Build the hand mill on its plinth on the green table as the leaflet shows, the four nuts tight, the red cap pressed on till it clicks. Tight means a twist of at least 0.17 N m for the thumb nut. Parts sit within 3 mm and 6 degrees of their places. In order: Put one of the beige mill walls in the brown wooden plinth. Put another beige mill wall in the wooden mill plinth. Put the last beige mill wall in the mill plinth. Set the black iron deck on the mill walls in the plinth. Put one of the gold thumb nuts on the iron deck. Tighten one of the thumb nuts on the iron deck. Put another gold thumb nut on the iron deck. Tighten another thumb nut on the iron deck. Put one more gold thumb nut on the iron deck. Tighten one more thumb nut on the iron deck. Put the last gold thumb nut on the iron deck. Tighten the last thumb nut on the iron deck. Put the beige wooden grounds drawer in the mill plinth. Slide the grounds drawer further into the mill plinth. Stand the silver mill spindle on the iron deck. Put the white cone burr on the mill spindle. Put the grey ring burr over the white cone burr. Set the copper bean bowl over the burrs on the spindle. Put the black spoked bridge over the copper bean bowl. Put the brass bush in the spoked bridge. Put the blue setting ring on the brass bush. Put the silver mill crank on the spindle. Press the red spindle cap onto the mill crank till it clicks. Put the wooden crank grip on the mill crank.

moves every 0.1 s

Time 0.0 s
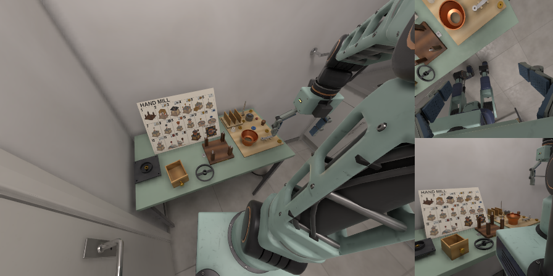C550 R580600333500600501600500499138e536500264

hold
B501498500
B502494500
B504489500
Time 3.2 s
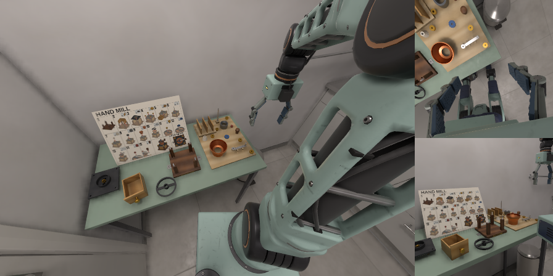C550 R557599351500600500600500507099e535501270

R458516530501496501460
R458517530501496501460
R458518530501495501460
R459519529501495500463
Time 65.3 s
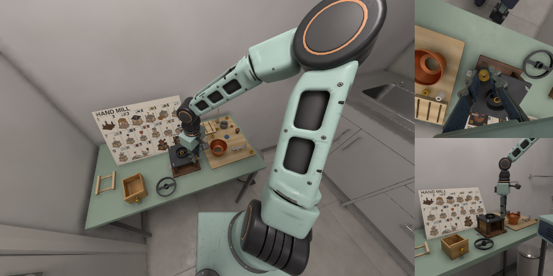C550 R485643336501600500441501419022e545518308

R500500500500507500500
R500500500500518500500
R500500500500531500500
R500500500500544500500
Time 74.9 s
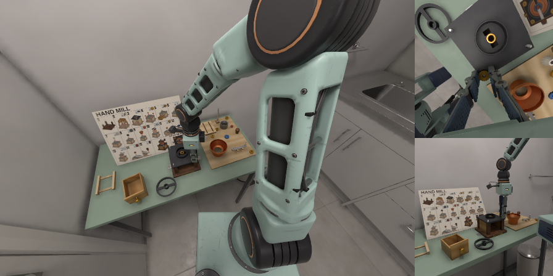C550 R484643337500600501501499600022e523508294

R502500501500556500500
R502500501500556500500
R502500500500556500500
R502500500500556500500
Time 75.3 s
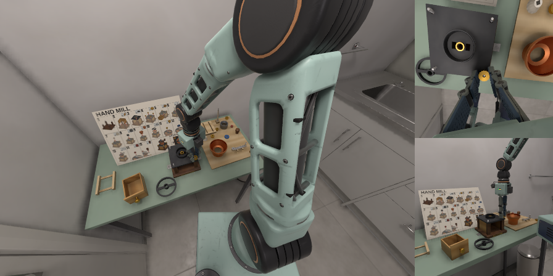C550 R484643337500600501582500557022e518508291

R502500500500556500500
R502500500500556500500
R502500499500556500500
R502500499500557500500
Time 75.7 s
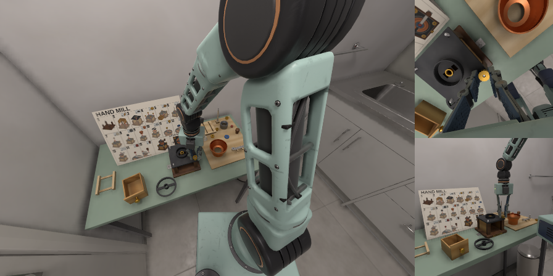C550 R484643338500600501599500488022e514507288

R502500499500556500500
R501500499500556500500
R501500499501556500500
R501500499501556500500
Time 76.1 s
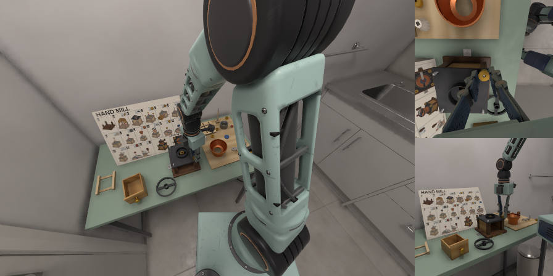C550 R484643337500600500548500412022e510507286

R501500499501556500500
R500500499501556501500
R500500499501555501500e495500495
R500500499500546500500
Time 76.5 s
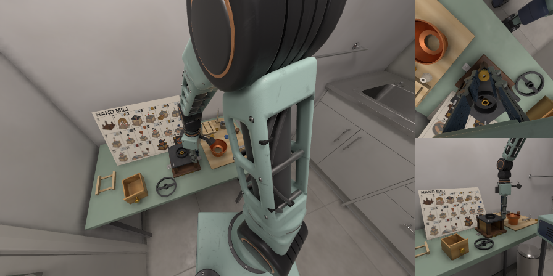C550 R484643337499600501468501405022e507507284

R500500500500533500500
R500500500500519500500
hold
hold
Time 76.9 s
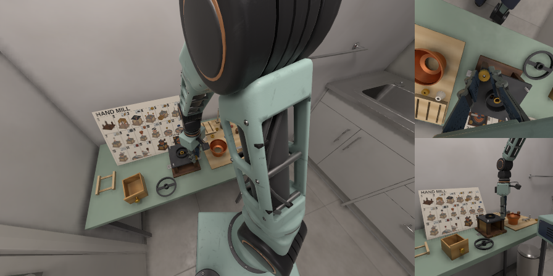C550 R484643337500600501441500419024e506507283

R500500500500500500512
hold
hold
hold
